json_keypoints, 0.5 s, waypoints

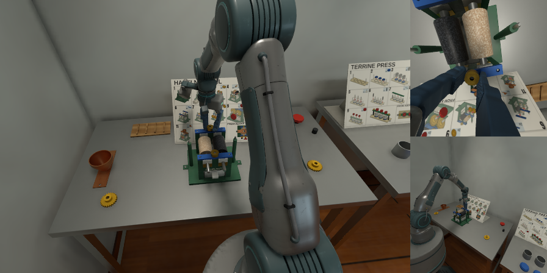R 597 86 156, -1 0 -100, 47 88 0, 27. Base. Camera -80 147 713, 74 -6 -67, -9 -100 -2
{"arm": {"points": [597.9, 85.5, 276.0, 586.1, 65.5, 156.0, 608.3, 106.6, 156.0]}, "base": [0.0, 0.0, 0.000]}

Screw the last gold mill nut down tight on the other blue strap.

{"arm": {"points": [603.5, 71.8, 275.7, 592.9, 73.4, 155.8, 612.7, 71.1, 155.7]}, "base": [0.0, 0.7, 0.000]}
